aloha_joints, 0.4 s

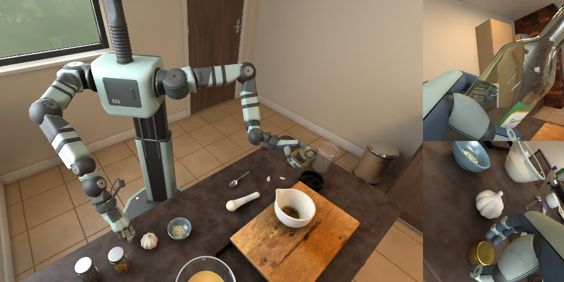R joints 94 -8 50 64 20 -3 -61, 550 133 24, 1 1 -100, 57 82 1, 41, tips 13 11 104, 20 64 105, 5 65 105, -8 35 49. L joints 62 114 61 105 -49 59 -40, 251 746 180, 63 60 -49, 35 -78 -52, 55, tips 12 -5 105, 16 -74 105, 3 -72 106, -12 -73 103. Torso joints 836. Camera 953 463 794, -78 -8 -62, -13 99 3
[1.091, 1.993, 1.060, 1.826, -0.853, 1.036, -0.701, 0.69, 0.012, -0.005, 0.105, 0.016, -0.074, 0.105, 0.003, -0.072, 0.106, -0.012, -0.073, 0.103, 1.633, -0.131, 0.881, 1.113, 0.342, -0.056, -1.071, 0.51, 0.013, 0.011, 0.104, 0.020, 0.064, 0.105, 0.005, 0.065, 0.105, -0.008, 0.035, 0.049, 0.836]

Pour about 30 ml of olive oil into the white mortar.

[1.012, 1.966, 1.121, 1.826, -0.762, 1.096, -0.889, 0.50, 0.013, -0.034, 0.103, 0.017, -0.049, 0.103, 0.004, -0.059, 0.103, -0.011, -0.066, 0.102, 1.777, -0.051, 0.948, 1.310, 0.411, -0.028, -1.015, 0.56, 0.013, 0.010, 0.104, 0.020, 0.068, 0.105, 0.005, 0.068, 0.105, -0.008, 0.034, 0.055, 0.832]
